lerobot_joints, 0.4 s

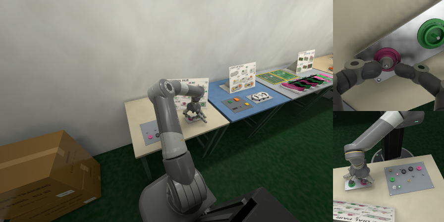R joints 9 57 -56 92 33 71 35, 478 -428 34, 0 0 -100, -70 -71 0, 17, tips 0 -22 158, 30 120 161, 0 19 160, -30 125 157. Torso joints 724. Camera 10 114 777, 62 -37 -70, -52 -86 0
{"j1.pos": 9.0, "j2.pos": 56.8, "j3.pos": -55.6, "j4.pos": 91.9, "j5.pos": 32.7, "j6.pos": 71.3, "j7.pos": 34.9, "grip.pos": 11, "thumb_x.pos": 0.0, "thumb_y.pos": -21.9, "thumb_z.pos": 158.3, "index_x.pos": 30.3, "index_y.pos": 120.2, "index_z.pos": 161.0, "middle_x.pos": 0.0, "middle_y.pos": 18.6, "middle_z.pos": 160.4, "ring_x.pos": -30.3, "ring_y.pos": 124.6, "ring_z.pos": 157.1, "t1.pos": 724.2}

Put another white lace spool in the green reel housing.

{"j1.pos": 8.8, "j2.pos": 56.2, "j3.pos": -56.0, "j4.pos": 91.8, "j5.pos": 31.8, "j6.pos": 72.0, "j7.pos": 35.0, "grip.pos": 11, "thumb_x.pos": 0.0, "thumb_y.pos": -20.9, "thumb_z.pos": 158.3, "index_x.pos": 30.3, "index_y.pos": 124.9, "index_z.pos": 156.5, "middle_x.pos": 0.0, "middle_y.pos": 18.7, "middle_z.pos": 160.3, "ring_x.pos": -30.3, "ring_y.pos": 124.5, "ring_z.pos": 157.3, "t1.pos": 724.2}
